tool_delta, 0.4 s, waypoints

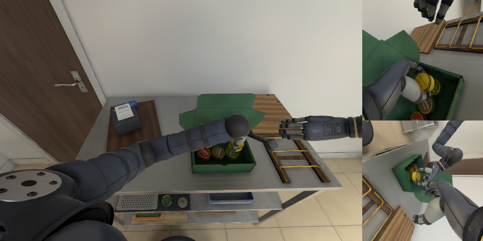R 409 417 343, -8 75 66, -99 0 -11, 68, tips 15 5 124, 21 88 125, 4 88 125, -12 89 122, -28 91 109. L 232 513 363, 0 100 0, -57 0 -82, 49, tips 15 -16 124, 24 -79 125, 6 -80 125, -10 -43 56, -22 -42 51. Base. Head 26 46. Camera 609, 0 72 70, 100 0 0

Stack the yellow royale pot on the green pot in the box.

R500500500500500500501t500500500i500500500m500501500r500501500l500499500 L500500536500500500485t502474494i499513498m499514496r499500500l500500500 B500500500
